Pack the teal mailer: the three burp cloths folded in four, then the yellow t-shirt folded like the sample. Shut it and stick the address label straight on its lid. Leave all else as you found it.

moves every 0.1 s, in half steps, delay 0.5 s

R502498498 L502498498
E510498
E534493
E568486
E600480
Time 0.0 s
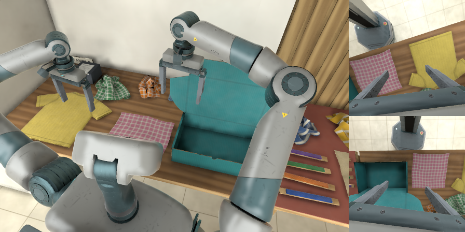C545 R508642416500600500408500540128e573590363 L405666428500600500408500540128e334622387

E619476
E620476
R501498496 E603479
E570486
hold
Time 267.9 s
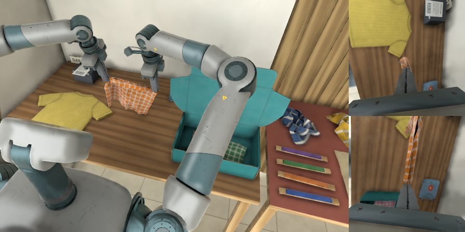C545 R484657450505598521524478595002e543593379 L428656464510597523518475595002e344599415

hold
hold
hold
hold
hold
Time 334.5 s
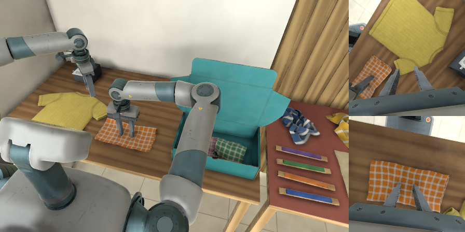C545 R450711428500600500402500521055e530631401 L405680467500600500448500585050e336611417

R502498501
hold
hold
R500508498
R500522498
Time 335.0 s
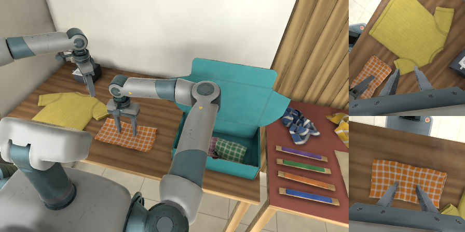C545 R450708429500600500402500522062e529630401 L405680467500600500448500585050e336611417

R501530498
R501526498
R501518498
hold
R501512498500500500500
R501508498
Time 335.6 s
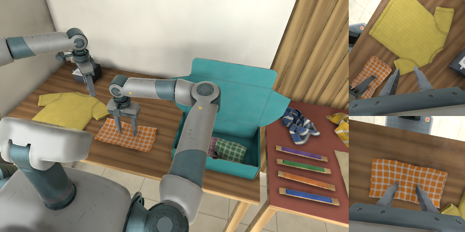C545 R450710430500600500402500522062e529632401 L404680467500600500448500585050e336611417

R501508498500500500490
R501508494
R500506492500500500490
R500506490
R500506490500500500490
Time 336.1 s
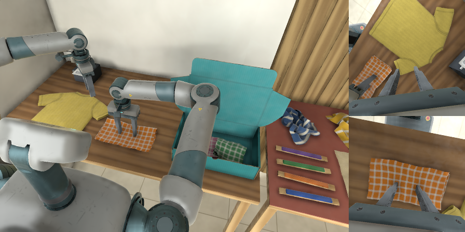C545 R450711430500600500402500522062e529633401 L404680467500600500448500585050e336611417

R500506490500500500490
R502506489500500500490
R502506489500500500490
R502506489500500500490
R500506490498500500490
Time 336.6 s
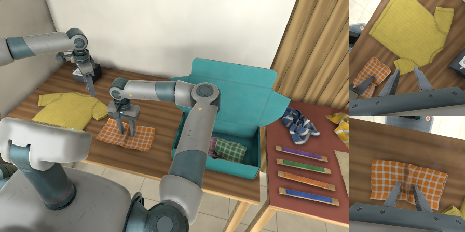C545 R450711429500600500402500522033e529633401 L405680467500600500448500585050e336611417

R500506490498500500493
R499506488498500500493
R500508490500500500500
hold
R501506494
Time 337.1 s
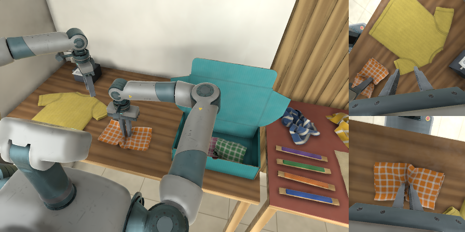C545 R450711428500600501402500522014e530632401 L404680467500600500448500585050e336611417

hold
hold
R501500498500500500507
R501502496
hold
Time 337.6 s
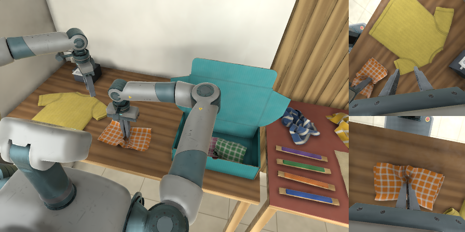C545 R450711427500600501402500522004e530632401 L405680467500600500448500585050e336611417

R501504496500500500494
R501504498500500500494
R501504498498500500495
hold
hold
hold
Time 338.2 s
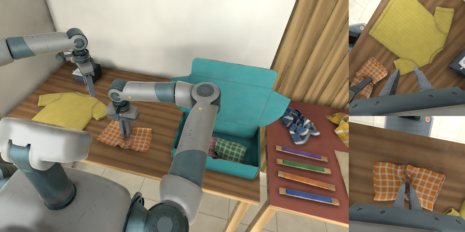C545 R449711427500600501402500522011e530632401 L404680467500600500448500585050e336611417

hold
hold
hold
hold
hold
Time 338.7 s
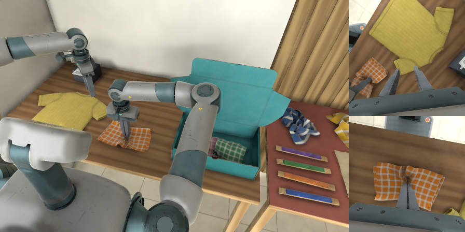C545 R449711427500600500402500522002e530632401 L405680467500600500448500585050e336611417

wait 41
R501488498
R501474498
R501460498
R501454498
R501452498
R502450500
R502448500
R502448500
R501446498
R503442497500502500500
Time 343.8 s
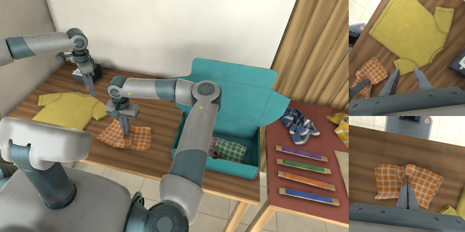C545 R450705426500600500402500522002e530629400 L405680467500600500448500585050e336611417

R506440499
R506438499
R506436499
R505434497e499462488
R505430497502502500500
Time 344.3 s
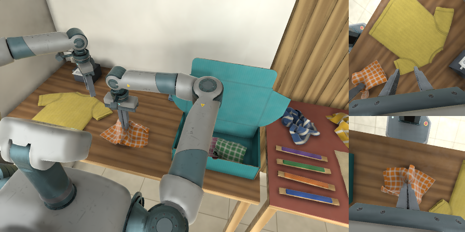C545 R450695427500600500402500522002e530623399 L405680467500600500448500585050e336611417

R505430497
R505450497
hold
hold
hold
